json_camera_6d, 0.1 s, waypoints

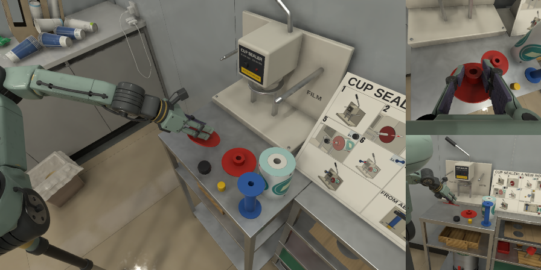R 1 -22 726, 75 26 61, 37 60 -71, 37. Base. Camera 1446, -13 -64 -75
{"arm": {"position": [0.001, -0.022, 0.726], "rotation": [0.557, -0.752, -0.354, 0.366, 0.604, -0.708], "gripper": 0.037}, "base": [0.000, 0.000, 0.000]}

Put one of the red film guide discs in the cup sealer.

{"arm": {"position": [0.009, -0.019, 0.700], "rotation": [0.654, -0.723, -0.220, 0.395, 0.575, -0.717], "gripper": 0.026}, "base": [0.000, 0.000, 0.000]}
